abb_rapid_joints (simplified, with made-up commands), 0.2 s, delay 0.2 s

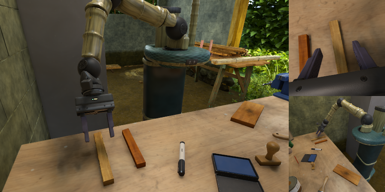R joints 70 68 28 90 -126 -17 -124, 535 -401 82, 66 11 -74, 18 -98 2, 60. Torso joints 839. Camera 962 -357 386, -90 19 -39, 20 98 1
MoveAbsJ [70.4,67.5,28.4,90.3,-125.7,-16.5,-124.2], v10, fine, tool0;
g_MoveTo 60.2;
Set_torso [838.5];

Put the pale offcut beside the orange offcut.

MoveAbsJ [71.6,64.9,27.8,92.4,-125.8,-17.9,-123.9], v60, fine, tool0;
